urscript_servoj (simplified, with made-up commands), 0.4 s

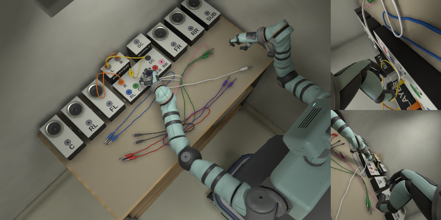R joints 54 26 18 115 96 -136 45, 562 -237 231, 22 13 -97, 83 49 26, 12, tips 14 22 90, 14 57 92, 6 36 62. L joints 79 23 -56 44 12 -23 -9, 824 92 85, 86 37 -35, -39 92 1, 10, tips 15 -23 91, 15 -55 91, 5 -37 62. Torso joints 161. Base. Camera 296 486 1421, 23 -24 -94, -73 -68 0
right: servoj([0.9381, 0.4530, 0.3076, 2.0145, 1.6689, -2.3732, 0.7837])
right: rq_move(216)
right: set_thumb([0.014, 0.022, 0.090])
right: set_index([0.014, 0.057, 0.092])
right: set_middle([0.006, 0.036, 0.062])
left: servoj([1.3839, 0.3961, -0.9770, 0.7656, 0.2038, -0.4092, -0.1493])
left: rq_move(223)
left: set_thumb([0.015, -0.023, 0.091])
left: set_index([0.015, -0.055, 0.091])
left: set_middle([0.005, -0.037, 0.062])
set_torso([0.161])
set_base([0.000, 0.000, 0.0000])

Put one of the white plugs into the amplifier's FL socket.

right: rq_move(215)
right: set_index([0.015, 0.058, 0.092])
right: set_middle([0.006, 0.037, 0.062])
left: servoj([1.3898, 0.4079, -0.9828, 0.7852, 0.2279, -0.4240, -0.1551])
left: rq_move(227)
left: set_thumb([0.014, -0.025, 0.090])
set_base([0.000, 0.000, -0.0002])
